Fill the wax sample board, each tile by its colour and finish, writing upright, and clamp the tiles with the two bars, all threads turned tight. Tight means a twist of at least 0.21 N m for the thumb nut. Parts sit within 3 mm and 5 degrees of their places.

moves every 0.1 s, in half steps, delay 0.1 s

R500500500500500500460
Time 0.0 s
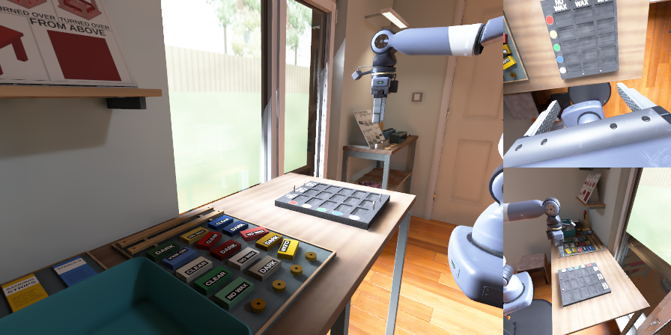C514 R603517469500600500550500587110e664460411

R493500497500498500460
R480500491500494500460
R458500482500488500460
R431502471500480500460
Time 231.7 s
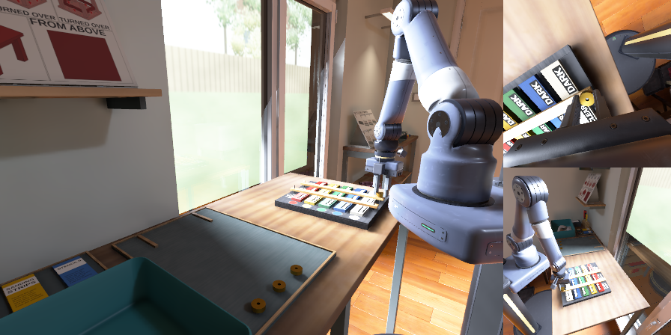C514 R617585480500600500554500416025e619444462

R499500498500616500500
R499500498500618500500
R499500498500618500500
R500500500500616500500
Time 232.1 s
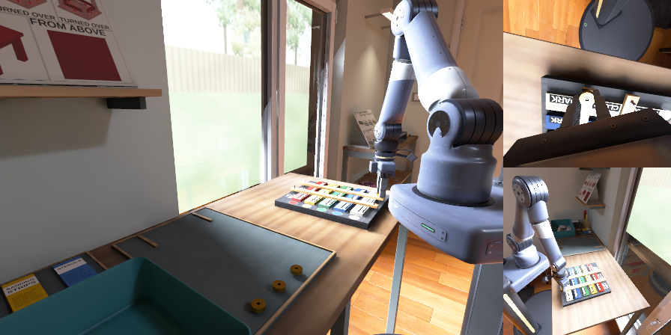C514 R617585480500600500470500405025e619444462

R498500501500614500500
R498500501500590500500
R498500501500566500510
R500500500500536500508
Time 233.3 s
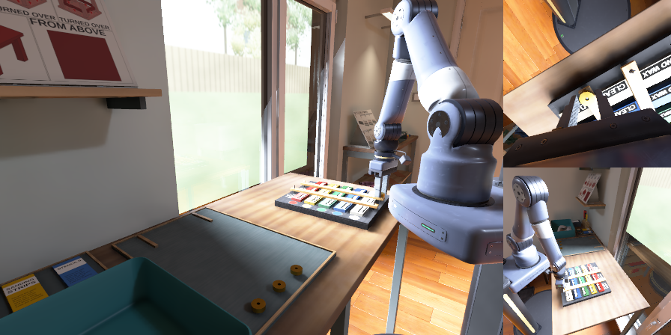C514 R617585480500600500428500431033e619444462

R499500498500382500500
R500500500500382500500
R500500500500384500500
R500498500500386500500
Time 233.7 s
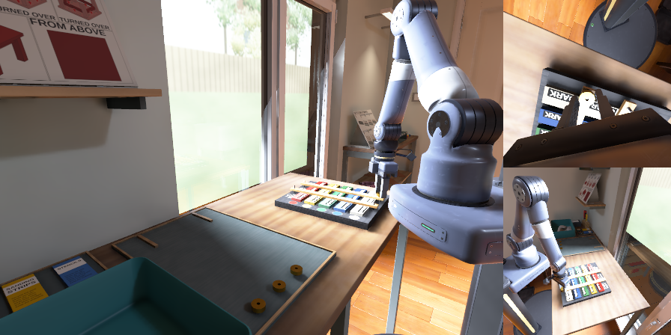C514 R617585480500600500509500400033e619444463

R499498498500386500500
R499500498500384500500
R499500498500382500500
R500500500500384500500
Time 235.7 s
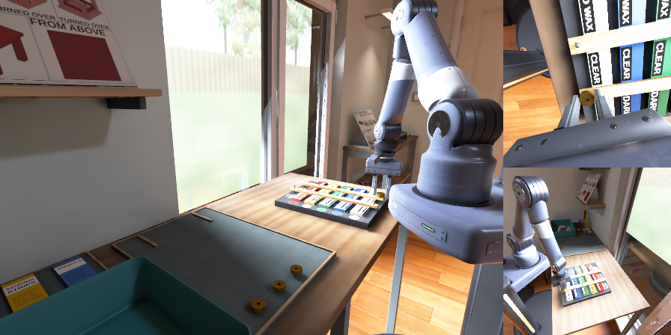C514 R617585480500600500412500548027e619444463

hold
hold
hold
R498500501502546499500
R498500501502592499500
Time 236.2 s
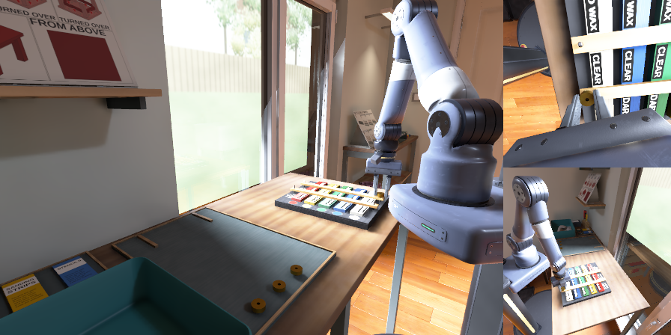C514 R617585480500600500411500546025e619444463

R500500500500610500500
R500500500500610500500
R500500500500608500500
R500500500500612500500
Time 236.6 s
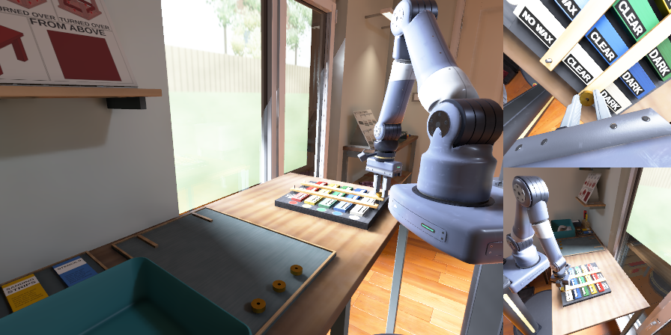C514 R617585480500600500466500594025e619444463

R499500498500610500500
R499500498500610500500
R499500498500608500500
R499500498500610500500
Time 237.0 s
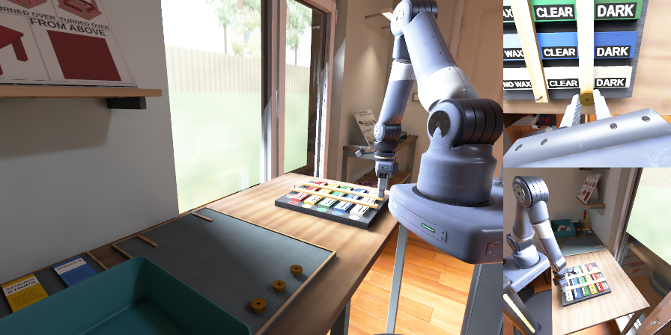C514 R617585480500600500546500589025e619444463

R499500498500610500500
R499500498500608500500
R499500498500610500500
R499500498500610500500
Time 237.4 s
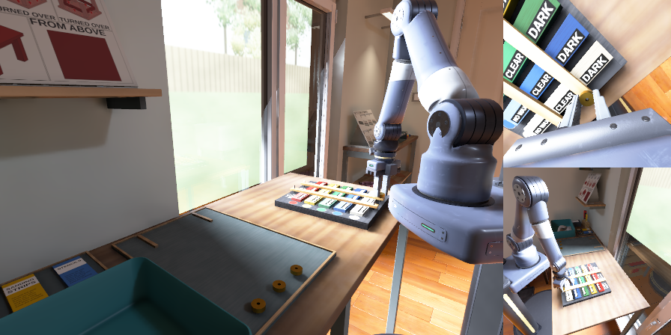C514 R617585480500600500597500525025e619444463

R499500498500610500500
R499500498500610500500
R499500498500608500500
R499500498500608500500
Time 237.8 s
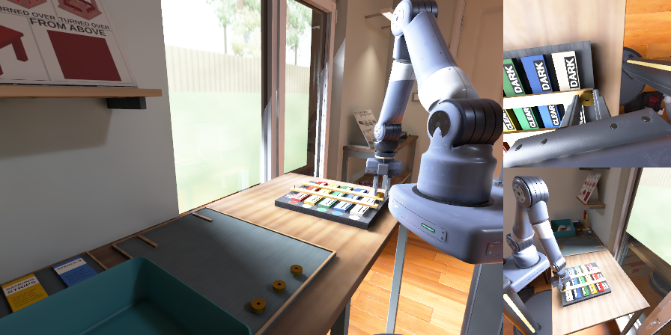C514 R617585480500600500584500445025e619444463

R497500499500610500500
R497500499500608500500
R497500499500610500500
R497500499500610500500
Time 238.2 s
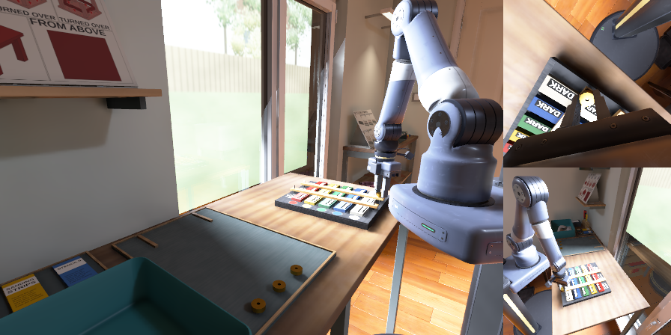C514 R617585480500600500518500402025e619444463

R497500499500610500500
R497500499500608500500
R497500499500590500500
R497500499500564500510
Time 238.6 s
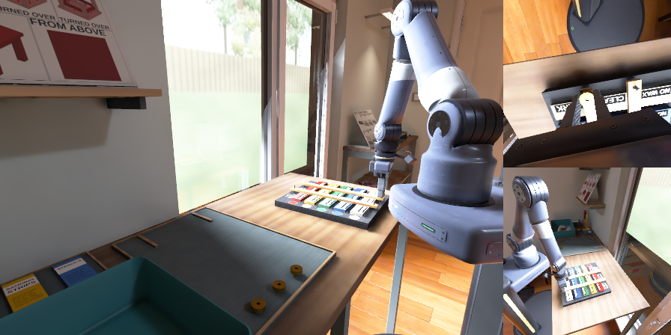C514 R617585480500600500439500421025e619444463

R497500499500536500508
hold
hold
hold
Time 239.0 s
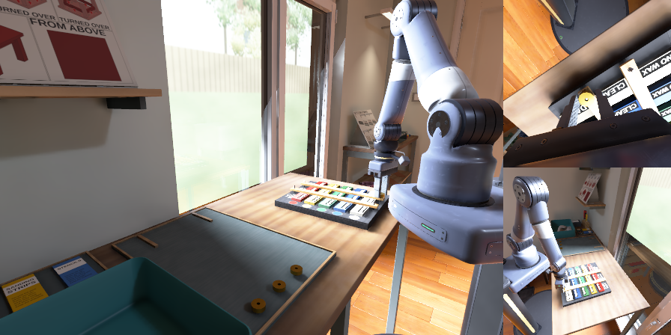C514 R617586480500600500418500442033e618444463

hold
R500492500
R500486500
R499478498
R496474498500498500500
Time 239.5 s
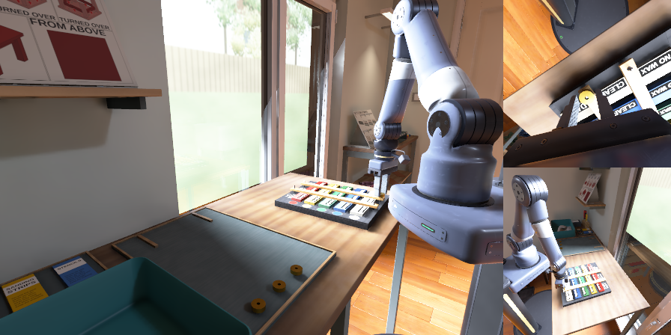C514 R617584480500600500418500442033e619443461

R481480493500486500500
R461490485500470500503
R433498474500448500500
R411500465500428500500
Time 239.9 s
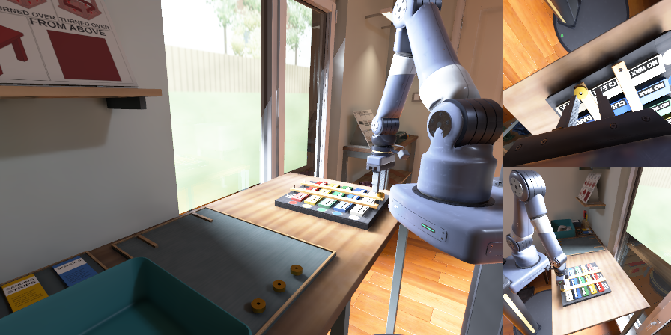C514 R611580478500600500429500429036e613439456

R394500454500414500500
R386498445500404500500
R383498438498400501500
R387500433498402501500
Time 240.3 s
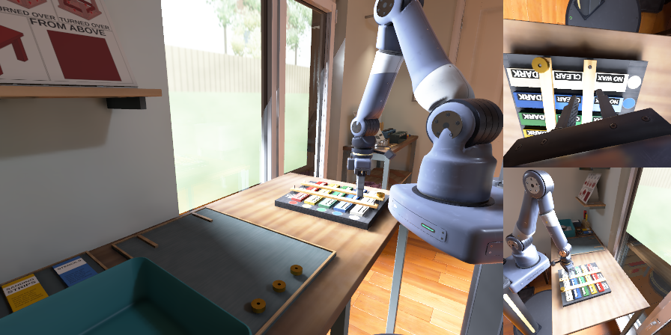C514 R591580469501600501479501402036e599439451

R388500427498402501500
R393500419498402501500
R398500413498400501500
R403500410498400501500
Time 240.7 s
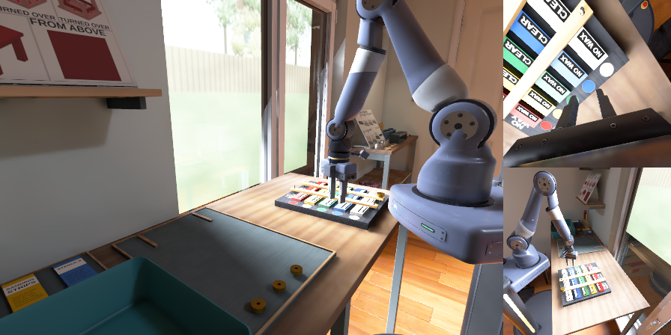C514 R567580454501600500550500413036e583440439

R412500405497402502500
R415500398497402502500
R423500393498402501500
R430500388498400501500
